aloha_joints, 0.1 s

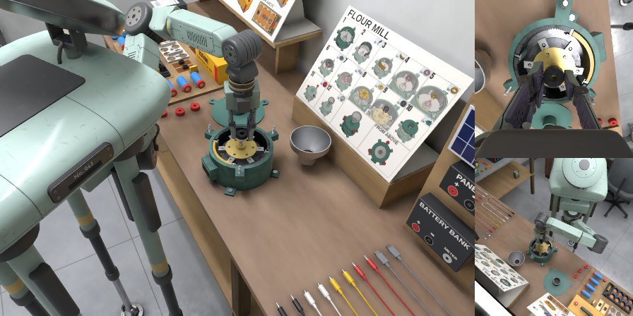R joints -36 115 57 130 50 96 -142, 441 -190 957, 0 0 -100, -61 79 0, 30. Torso joints 552. Base. Camera -224 -598 1651, 59 38 -71, 53 -85 0
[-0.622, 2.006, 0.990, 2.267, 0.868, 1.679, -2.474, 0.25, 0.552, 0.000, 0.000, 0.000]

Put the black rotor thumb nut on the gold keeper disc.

[-0.669, 2.006, 1.016, 2.282, 0.885, 1.654, -2.529, 0.01, 0.552, 0.000, 0.000, 0.000]
